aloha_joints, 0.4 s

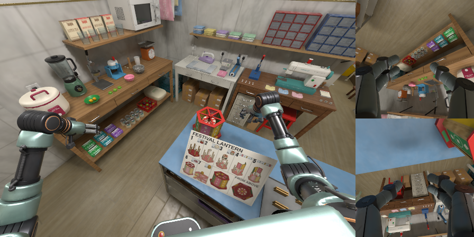R joints 24 38 86 23 -90 -48, 586 -525 250, 34 -25 -91, 72 69 8, 46, tips 0 -32 146, 12 31 146, -12 32 147. L joints 18 36 113 35 -97 -77, 563 370 315, 50 0 -87, 0 100 0, 56, tips 0 37 145, 12 -36 146, -12 -36 146. Torso joints 842. Base. Camera 134 -10 803, 68 -10 -73, -15 -99 0
[0.314, 0.627, 1.970, 0.619, -1.686, -1.339, 0.44, 0.000, 0.037, 0.145, 0.012, -0.036, 0.146, -0.012, -0.036, 0.146, 0.423, 0.664, 1.499, 0.410, -1.563, -0.844, 0.36, 0.000, -0.032, 0.146, 0.012, 0.031, 0.146, -0.012, 0.032, 0.147, 0.842, 0.000, 0.000, 0.000]

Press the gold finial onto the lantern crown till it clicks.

[0.313, 0.628, 1.972, 0.619, -1.686, -1.337, 0.44, 0.000, 0.037, 0.145, 0.012, -0.036, 0.146, -0.012, -0.036, 0.146, 0.421, 0.666, 1.501, 0.413, -1.562, -0.843, 0.37, 0.000, -0.032, 0.146, 0.012, 0.031, 0.146, -0.012, 0.031, 0.147, 0.842, -0.004, -0.016, -0.208]
